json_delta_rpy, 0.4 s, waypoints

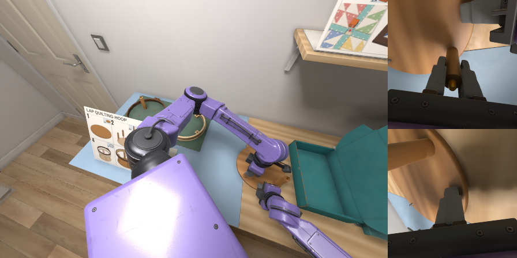R 434 17 877, 44 38 -81, -61 -54 -58, 0. L 416 95 932, 0 0 -100, -92 -38 0, 24. Base. Head 58 54. Camera 87 63 1532, 31 51 -80, 85 -52 0

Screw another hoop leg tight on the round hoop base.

{"right": {"position": {"x": 0.6, "y": -1.2, "z": -4.1}, "rotation": {"roll": -0.4, "pitch": 0.3, "yaw": -0.1}}, "left": {"position": {"x": 1.0, "y": -0.5, "z": -0.1}, "rotation": {"roll": 0.0, "pitch": 0.0, "yaw": -0.4}, "grip": 0.37}, "head": {"pan": -0.1, "tilt": 0.0}}
